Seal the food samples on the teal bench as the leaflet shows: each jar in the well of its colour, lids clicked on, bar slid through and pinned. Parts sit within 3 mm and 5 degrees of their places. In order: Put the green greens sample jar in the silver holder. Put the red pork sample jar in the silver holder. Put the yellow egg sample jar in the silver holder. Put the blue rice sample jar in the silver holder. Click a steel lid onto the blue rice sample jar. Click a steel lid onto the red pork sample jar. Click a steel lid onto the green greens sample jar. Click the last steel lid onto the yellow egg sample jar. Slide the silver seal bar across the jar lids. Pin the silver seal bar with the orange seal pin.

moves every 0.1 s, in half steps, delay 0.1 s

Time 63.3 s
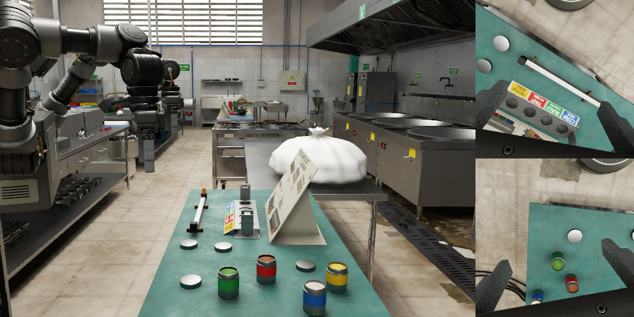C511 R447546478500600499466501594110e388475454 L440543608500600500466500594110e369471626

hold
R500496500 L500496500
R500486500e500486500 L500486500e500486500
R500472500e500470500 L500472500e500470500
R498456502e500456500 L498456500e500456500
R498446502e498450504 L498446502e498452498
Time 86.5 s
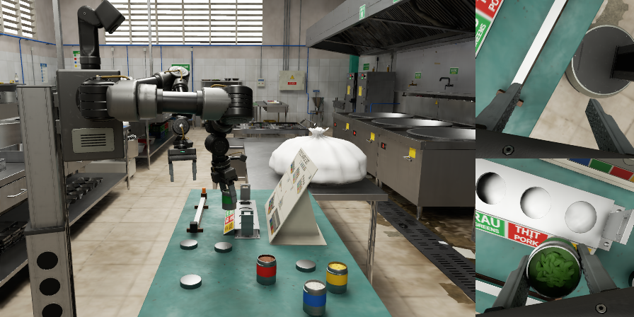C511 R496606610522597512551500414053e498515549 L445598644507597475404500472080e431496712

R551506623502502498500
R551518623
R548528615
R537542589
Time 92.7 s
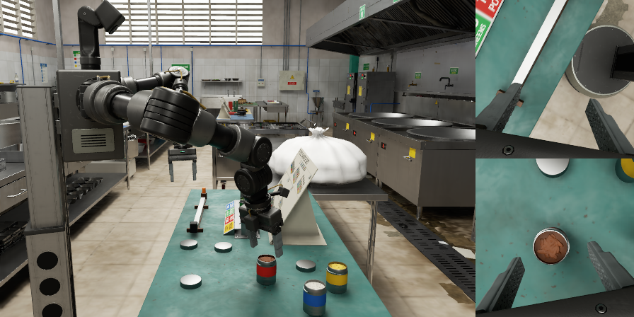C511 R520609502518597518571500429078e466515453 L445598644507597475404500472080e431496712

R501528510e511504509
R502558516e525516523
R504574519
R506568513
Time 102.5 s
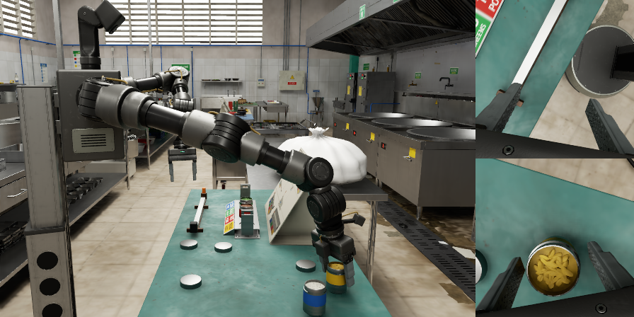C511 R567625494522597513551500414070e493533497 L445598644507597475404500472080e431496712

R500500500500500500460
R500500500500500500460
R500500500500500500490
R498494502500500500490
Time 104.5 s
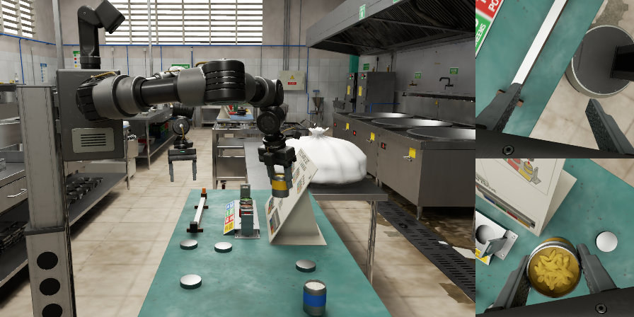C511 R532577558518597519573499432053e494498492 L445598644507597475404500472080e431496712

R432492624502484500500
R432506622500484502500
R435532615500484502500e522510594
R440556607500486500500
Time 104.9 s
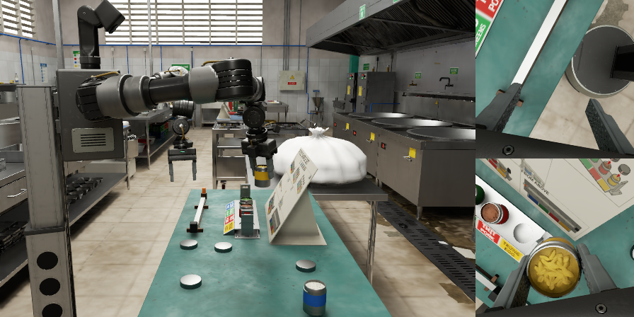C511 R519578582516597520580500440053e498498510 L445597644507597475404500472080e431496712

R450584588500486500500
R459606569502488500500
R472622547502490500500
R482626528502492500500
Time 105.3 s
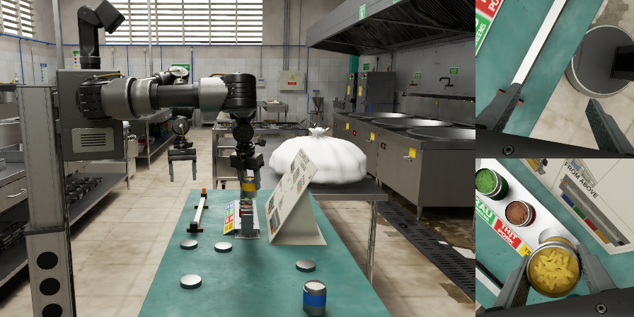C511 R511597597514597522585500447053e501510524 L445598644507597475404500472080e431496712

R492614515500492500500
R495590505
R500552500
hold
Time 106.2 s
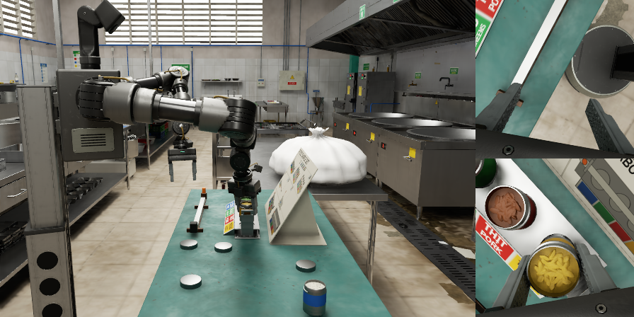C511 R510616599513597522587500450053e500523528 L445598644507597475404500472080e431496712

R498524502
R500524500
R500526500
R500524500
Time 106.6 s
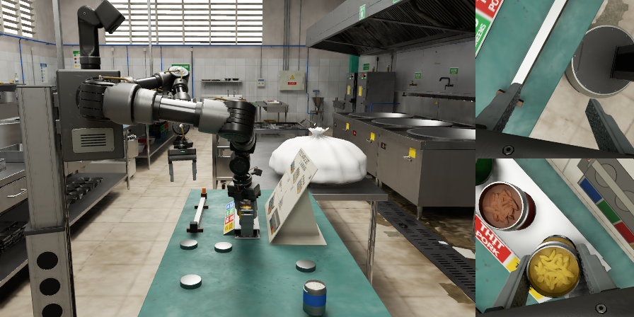C511 R510620599513597522587500450053e500526529 L445598644507597475404500472080e431496712

R500520500502498498500
R500514498
R500508498500500500500
hold
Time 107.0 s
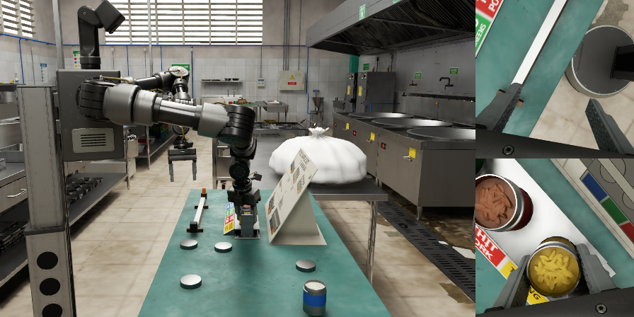C511 R510624599513596523587500451053e499528529 L445598644507597475404500472080e431496712

hold
hold
R500500500500500500513
hold
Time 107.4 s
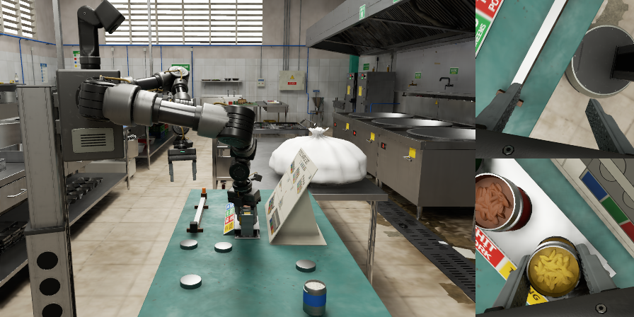C511 R510624599513597522587500450053e499528529 L445598644507597475404500472080e431496712

hold
hold
R500484500
R500458500
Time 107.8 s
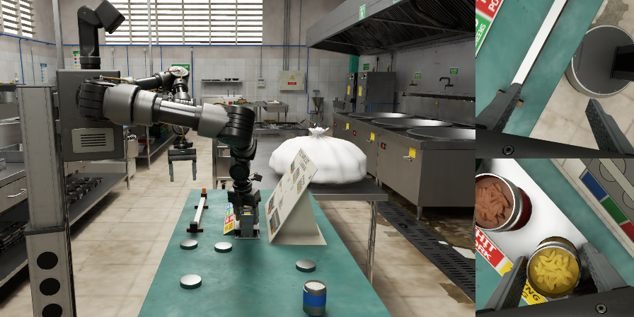C511 R510624599513597522587500450066e499528529 L445598644507597475404500472080e431496712

R501426496500500500512
R501406490
R506396472502500498500
R513400445
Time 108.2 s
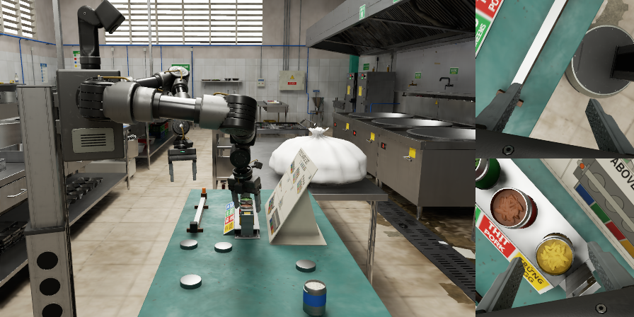C511 R510607597514596523587500450078e501517524 L445598644507597475404500472080e431496712

R521414416504500499500
R528434395504500499500e485452385
R531454383506500499500e474466374
R532472379504500497500
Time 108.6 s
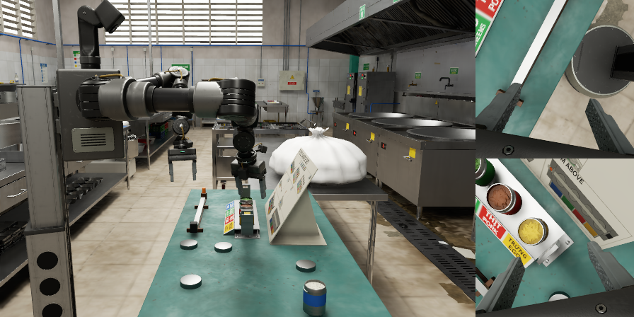C511 R516593576515595527587500450078e498508503 L445598644507597475404500472080e431496712

R534484375504500497500
R532492375506500497500
R534498375506500497500
R532504375506500497500
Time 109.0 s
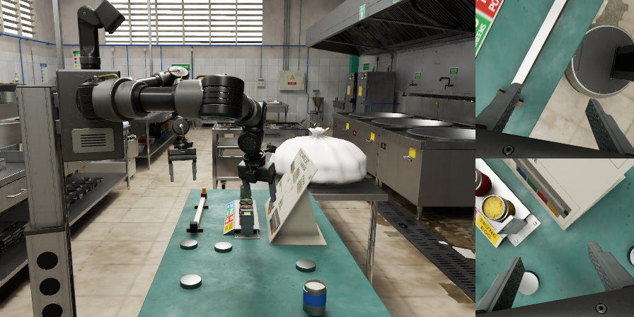C511 R521591555517594530587500450078e488508479 L445597644507597475404500472080e431496712

R535508373507500495500e435508407
R532512375507500495500e435508413
R532512375507500495500e435510425
R532514377506500497500e441510438
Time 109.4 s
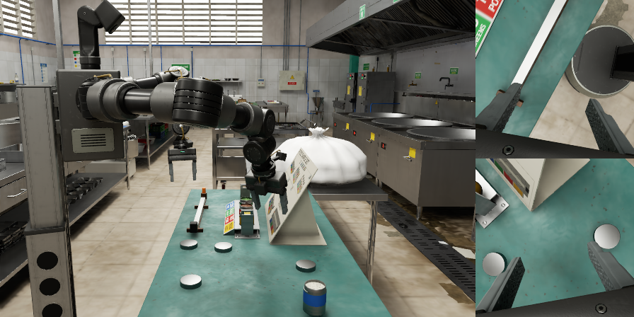C511 R528593527520592535587500450078e476510462 L445598644507597475404500472080e431496712

R534516375506500497500e448510449
R534518377506500497500e455508460
R534518377507500495500
R532520377507500495500
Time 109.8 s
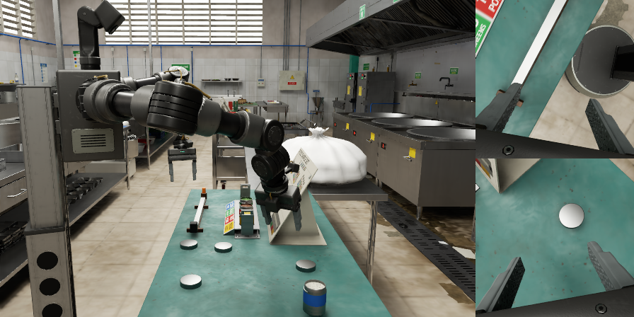C511 R534596506522590539587500451078e467512454 L445598644507597475404500472080e431496712

R532520375506500497500
R532524377504502497500
R534526379504502497500
R535532382
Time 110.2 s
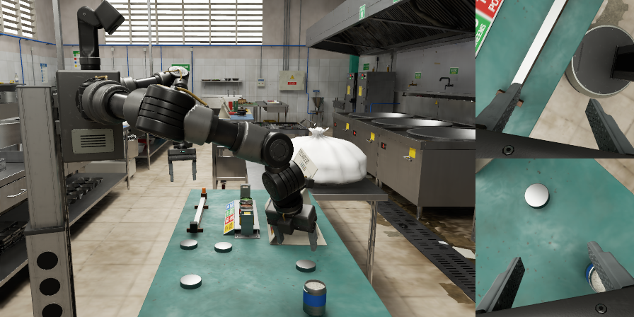C511 R540601482524587542587500450078e465514452 L445597644507597475404500472080e431496712

R533536397502500498500
R526540421502500498500
R519534450
R509520477
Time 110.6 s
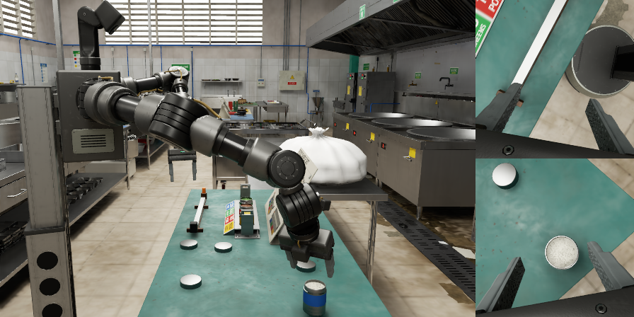C511 R545608466525586544587501451078e472520458 L445598644507597475404500472080e431496712

hold
hold
hold
R502530512
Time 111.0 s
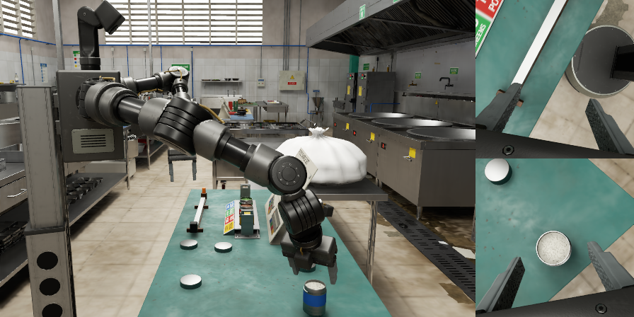C511 R545609465525586544587500450078e472521459 L445597644507597475404500472080e431496712

R505560525
R506578529
R509570521
R508550513
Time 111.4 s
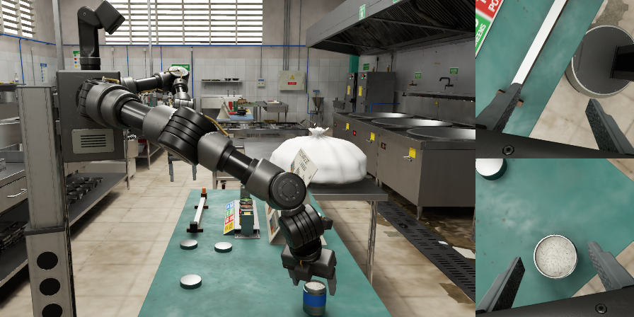C511 R547621469525587544587500451078e475529464 L445598644507597475404500472080e431496712

R505528507500500498460
R502510500498500498460
R498504502498500500460
R498500500500500500460
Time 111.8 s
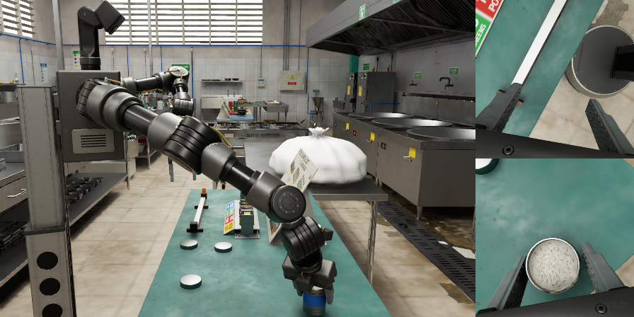C511 R547625470525587543587499450053e476532466 L445597644507597475404500472080e431496712

R498500500500500500490
R500500500500500500490
R500494502500500500490
R499464506
R498428516
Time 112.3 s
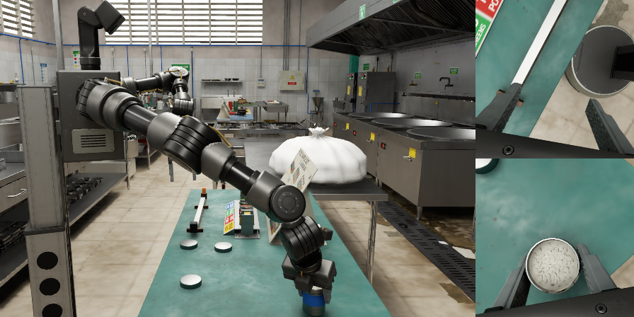C511 R547624470525587543587500451053e475530464 L445598644507597475404500472080e431496712

R493396535
R487384557
R483382570
R484386579
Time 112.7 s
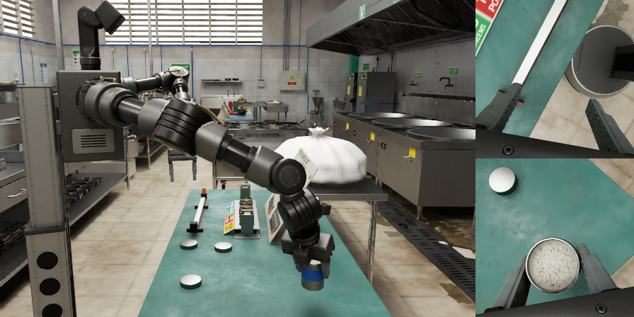C511 R546605478526586543587499450053e469516455 L445597644507597475404500472080e431496712

R483398588e478452481
R481410602500500502500e491462489
R477426614
R474440624
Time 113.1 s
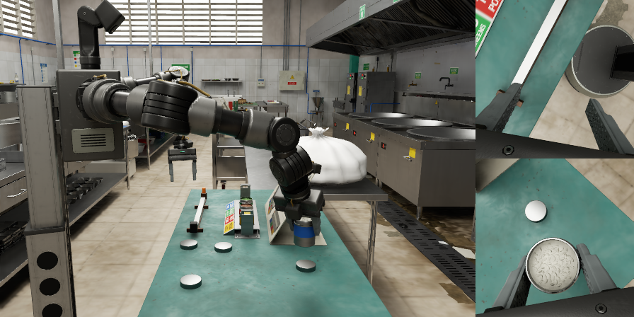C511 R543587495525587543587499450053e466509453 L445597644507597475404500472080e431496712

R473454628
R473464630
R475472632
R473478632e543484542
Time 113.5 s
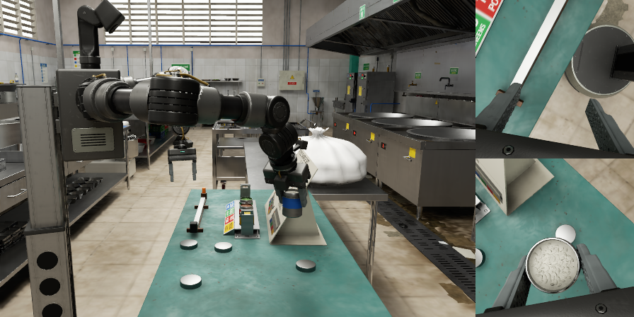C511 R538578520525587543587499450053e471507457 L445598644507597475404500472080e431496712

R473482634
R473486634
R472488636
R472492636
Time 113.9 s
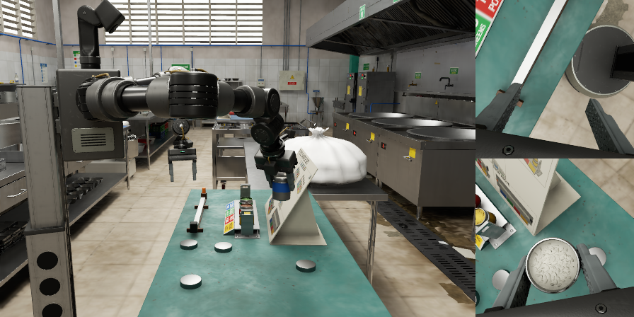C511 R533575546525587543587500450053e481505469 L445597644507597475404500472080e431496712

R473494632e557488590
R473496634e556486600
R471498633e551490603
R472498636e548492615
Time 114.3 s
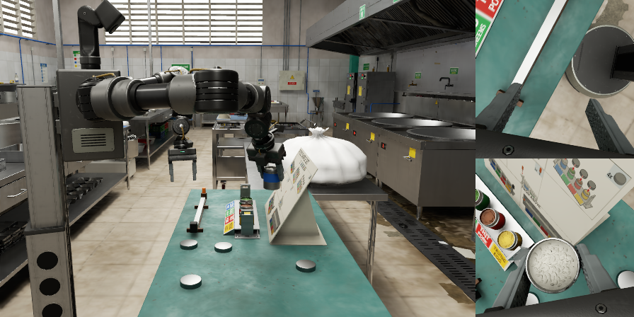C511 R528575572525587543587500450053e492503488 L445598644507597475404500472080e431496712

R473502634
R473504634
R473504632
R471506631
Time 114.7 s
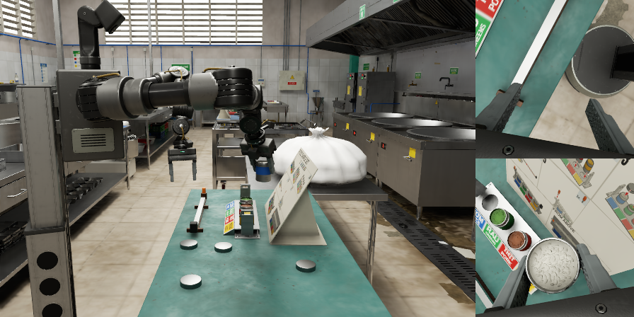C511 R523575598525587543587500450053e499503512 L445598644507597475404500472080e431496712

R471508631
R471512633e501506635
R473520632e491508630
R473526630
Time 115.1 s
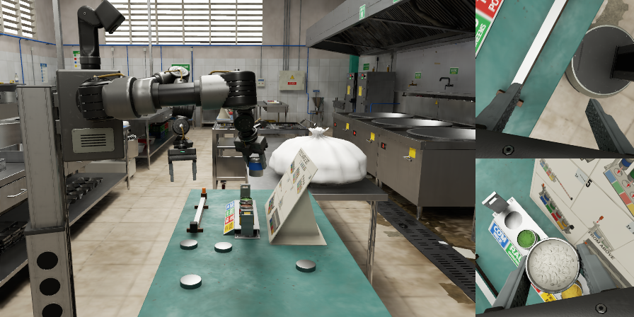C511 R518578623525587543587500450053e500504537 L445597644507597475404500472080e431496712

R473536628
R476546622
R478570606
R483590588
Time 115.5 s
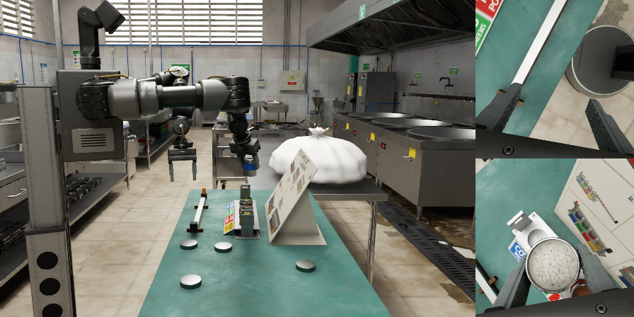C511 R513585648525587543587500450053e494511562 L445598644507597475404500472080e431496712

R485608569
R491614555
R493606535
R497586520
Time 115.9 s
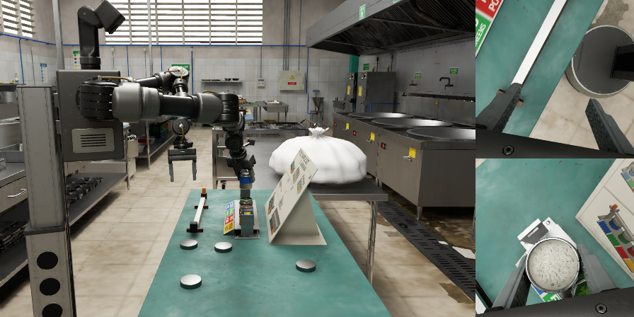C511 R510606662525587543587500450053e486526575 L445598644507597475404500472080e431496712

R499552504
hold
R502502496
hold
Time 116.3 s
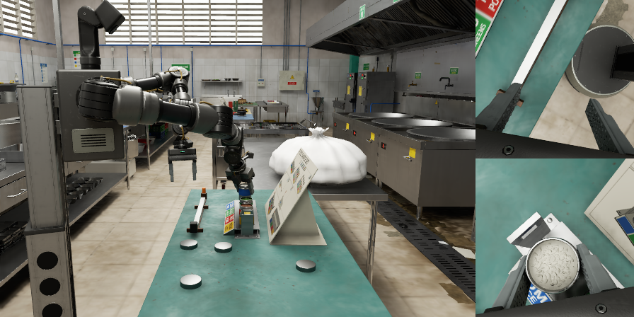C511 R510615663525587543587499450053e484530577 L445598644507597475404500472080e431496712

hold
R500508498
R500518498
R500526498
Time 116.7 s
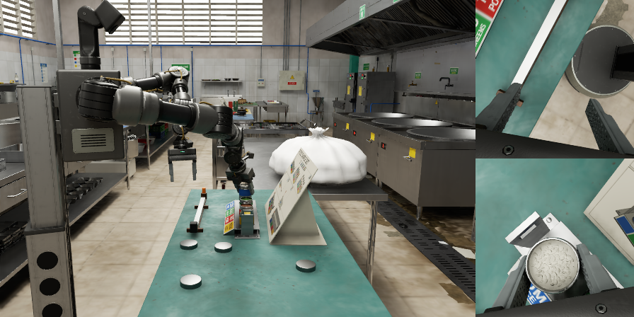C511 R510616663525587543587500450053e483532577 L445598644507597475404500472080e431496712

R502524498
R500524500502500500500
R500524500
R500522500
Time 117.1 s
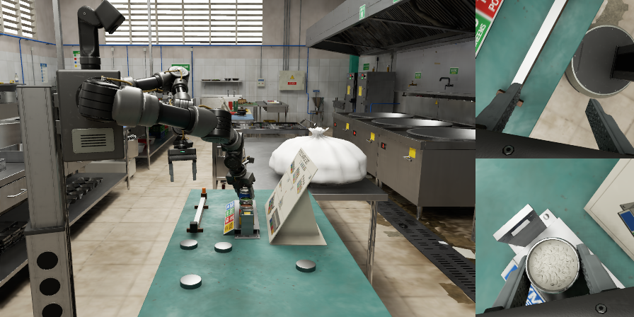C511 R510621663525587543587500450053e482535578 L445598644507597475404500472080e431496712

R500514500
R498508500
hold
hold
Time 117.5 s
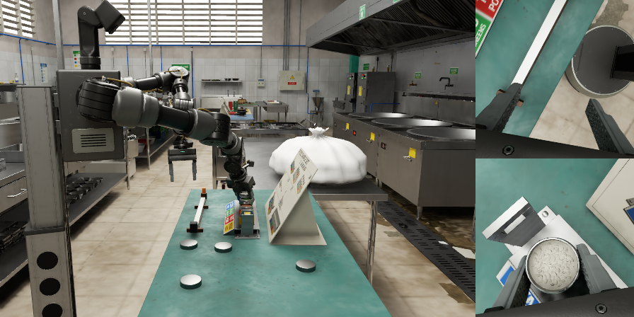C511 R510624663525586544587500450053e481537578 L445597644507597475404500472080e431496712

R500502498500500500513 L507508461498500500500
L514516419496500499500
L519524381492502497500
L523526368490502497500e571538402
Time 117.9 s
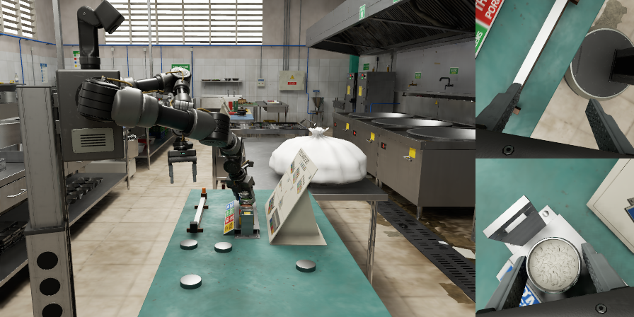C511 R510624663525586544587500450066e481537578 L447600635507596474404500472080e439500703

L522528362488500496500
R498494502 L522526362486500496500
R498470502 L522528362485500494500
R500438500500500500514 L524530364483502494500e534560410
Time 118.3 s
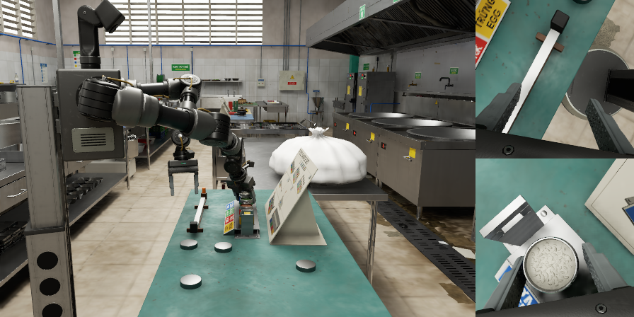C511 R510624663525586544587500450066e482536578 L451605609509594466404500473080e450510684

R503410490498500502500 L524532364485502494500e528560407
R505396480 L524534364484500496500e520562406
R514392455498500502500 L524536364486500496500e515562401
R519400428496500501500 L521540372488500496500
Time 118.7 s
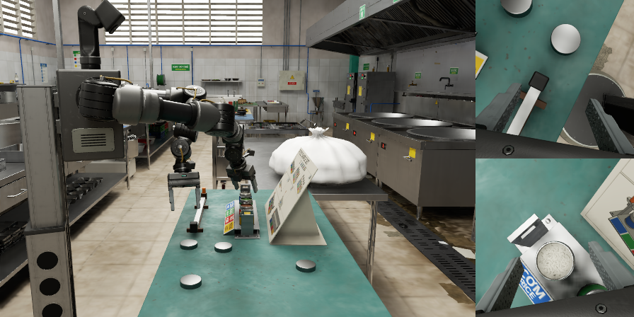C511 R511606661525587543587500450080e488523572 L456611582511590457404500474080e455522665

R527420401496500503500 L518542395490500497500
R531438385496500503500 L514540421494500497500
R534458375494500503500e541456388 L510530457496500498500
R534470373494500503500e530462389
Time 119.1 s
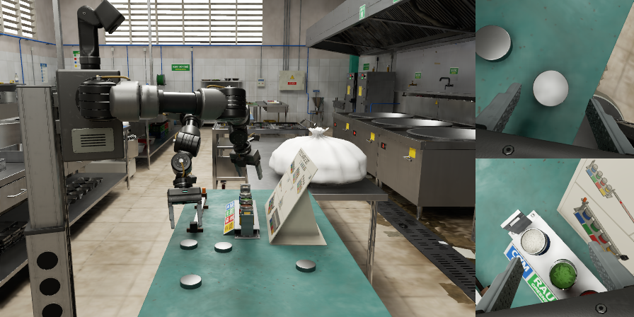C511 R516592642524588541587500450080e497512552 L459619563512587452403500474080e455531651

R535480371493500505500
R535486371493500505500
R535492367493500505500
R538496366493500505500
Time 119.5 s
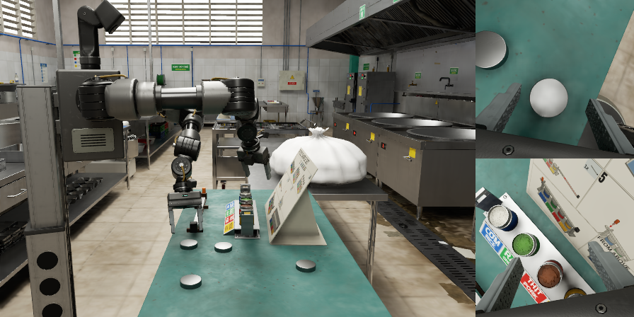C511 R523587617522590537587500450080e501508530 L459620563513587452403500474080e455531652

R538500366493500505500
R537504368493500505500
R535508369492500503500e486488403
R535508371492500503500
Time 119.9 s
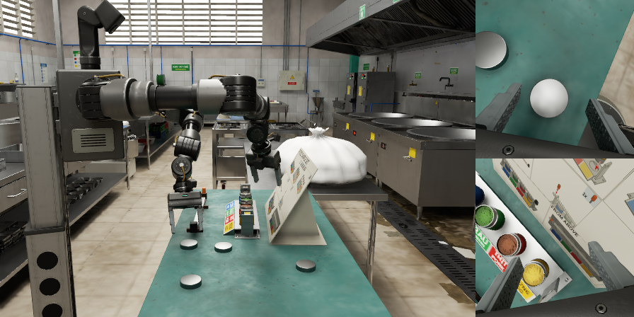C511 R530588591519592534586500450080e499506510 L459620562513587452403500474080e455531652

R535510369494500503500
R535514369493500505500
R537520370493500505500
R536524374494500503500
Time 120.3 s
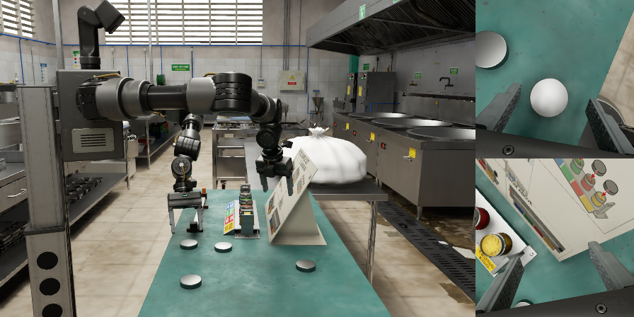C511 R536590566517594529587500450080e495506494 L459620562513587452403500474080e455531652

R536532376494500503500
R536538376494500503500
R537548382494500503500
R537562388e489522476
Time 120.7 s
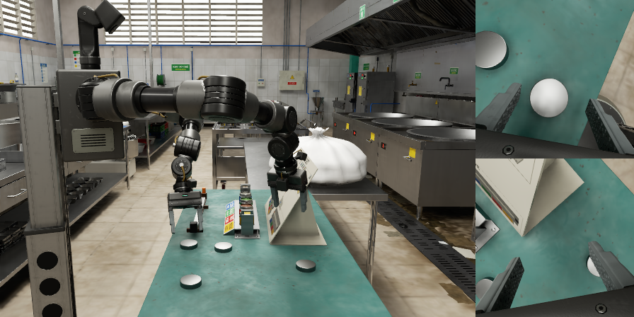C511 R543596542514596526587500450080e491509484 L459620562513587452403500474080e455531652

R534582406496500501500
R530594423
R520594454496500501500
R513580479
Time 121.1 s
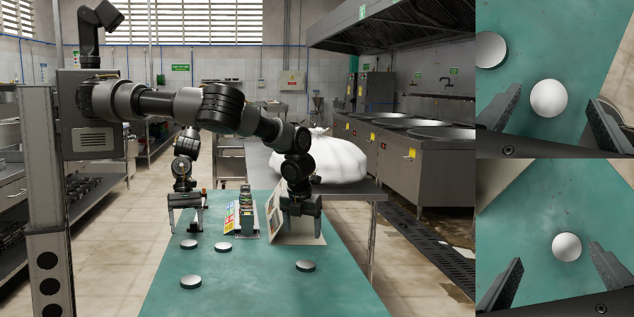C511 R550612524513596524587501450080e491518485 L459620562513587452403500474080e455531652

R506548497
hold
R500500502
hold
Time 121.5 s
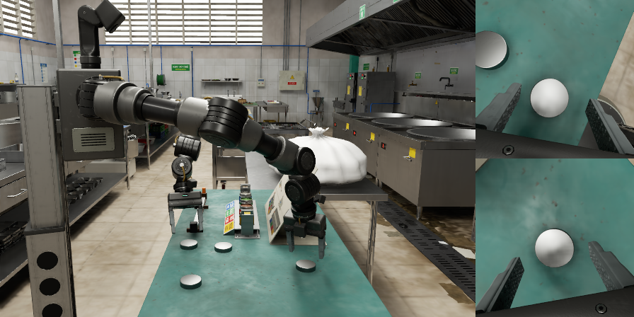C511 R551621523513597522587500450080e492521488 L459620562513587452403500474080e455531652

hold
hold
L504520502
L506540503e490542501
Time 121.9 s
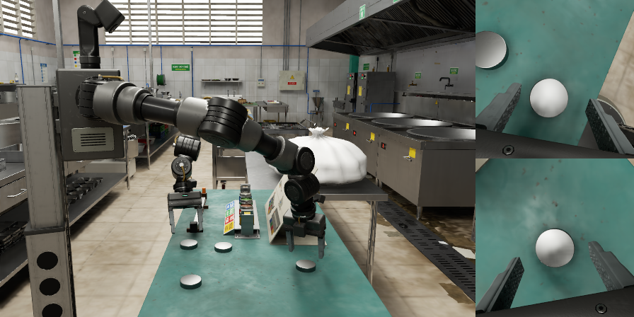C511 R551621523513597522587500450080e492521487 L459620562513587452403500474080e454532652

L504552501e483562504
L503548494
L501534494
L499520494500500500460
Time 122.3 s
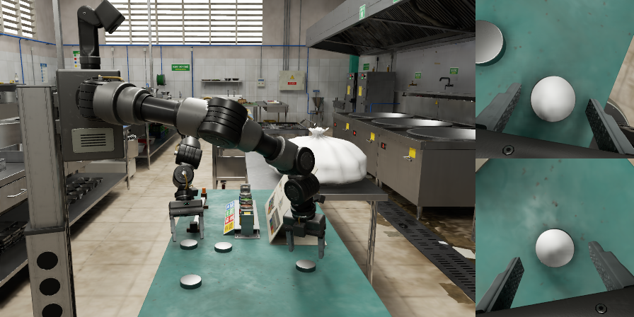C511 R551621523513597522587500450080e492522487 L460629562513587452403500474080e452541652

L498508498500500500460
L500504500500500500460
L502500502500500500460
L502500502500500500490
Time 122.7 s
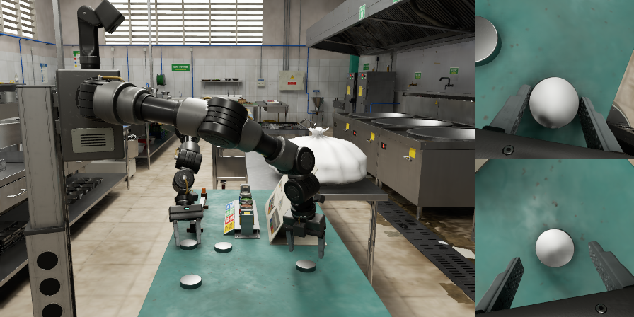C511 R551621523513597522587500450080e492522487 L460631561513587452403500474057e451542651

L500500500500500498490
L500494500500500498490
L500466502
L502432512
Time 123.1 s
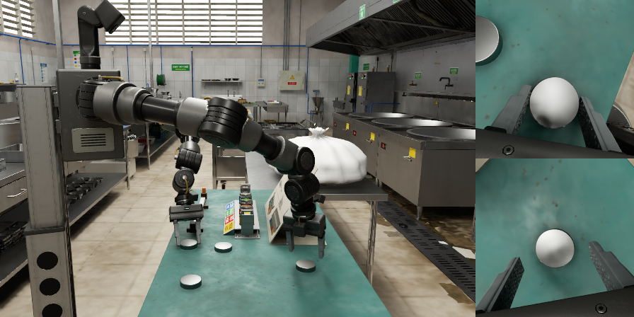C511 R551621523513597522587500450080e492522487 L460630562513587452403500474057e452541652

L507414541
L513416572
L519438603
L521462622
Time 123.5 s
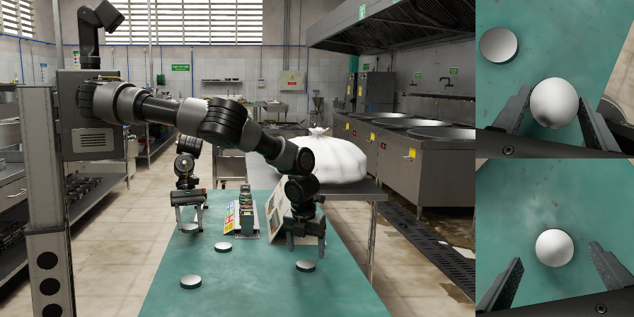C511 R551621523513597523587500450080e492522487 L462615571514587452403501474057e454528665

L528480631
L531486631
L542486628
L547484623
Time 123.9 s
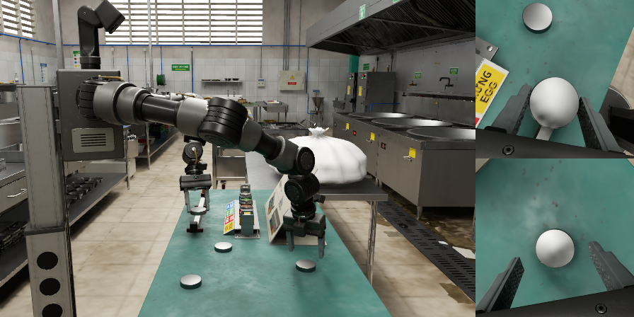C511 R551621523513597522587500450080e492522487 L467611596514587452403501474057e448523687

L557478618e463458580
L562474615
L570470614
L572470610
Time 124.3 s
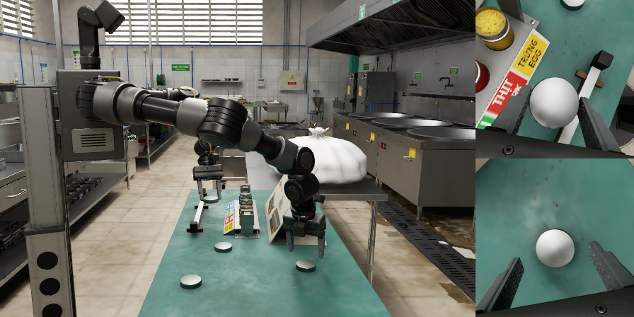C511 R551621523513597522587500450080e492522487 L480605621513586452403500474057e441516701

L575468606
L579468605
L579476605
L581486605
